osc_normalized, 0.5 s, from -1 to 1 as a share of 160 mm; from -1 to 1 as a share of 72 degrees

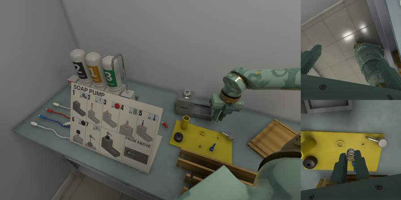R 305 -494 134, 0 0 -100, -57 -82 0, 16. L 471 392 360, 0 0 -100, 0 -100 0, 110. Base. Camera 103 -39 655, 61 -34 -72, -49 -87 0

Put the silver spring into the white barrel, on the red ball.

[0.685, 0.004, 0.270, -0.003, 0.001, 0.166, 0.81, 0.000, 0.000, 0.000, 0.000, 0.000, 0.000, -1.00, 0.000, 0.000, 0.000]
